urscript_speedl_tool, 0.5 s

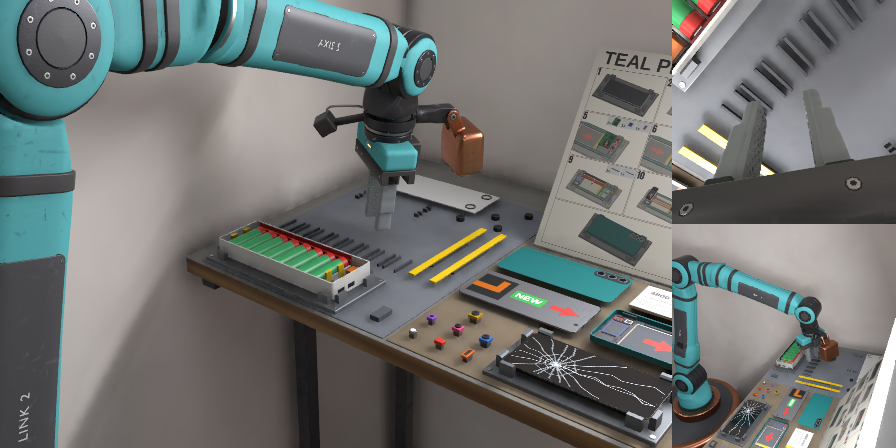R 49 471 1062, -10 99 8, -29 -10 95, 30. Camera 1337, -1 41 91, 100 2 0

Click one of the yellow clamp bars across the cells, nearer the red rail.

speedl(in_tool([-0.132, -0.069, 0.016, 0.17, -0.05, -0.83]), a=5)
rq_move(185)
